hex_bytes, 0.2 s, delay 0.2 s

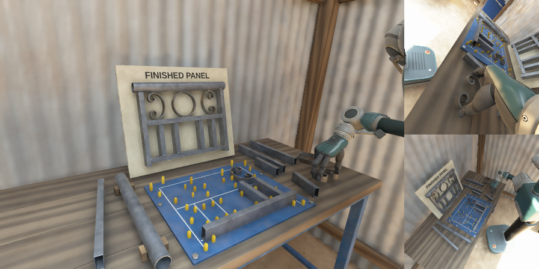R 471 362 724, 0 100 0, -92 0 -39, 93, tips 15 -6 125, 24 102 125, 5 101 126, -10 40 60, -21 40 54. Base. Camera 400, 1 30 95, 100 -3 0

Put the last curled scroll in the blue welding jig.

7BD9CE79F8037FB9402F580080080080080080080080080080180A7F17FB80E7EB800800800
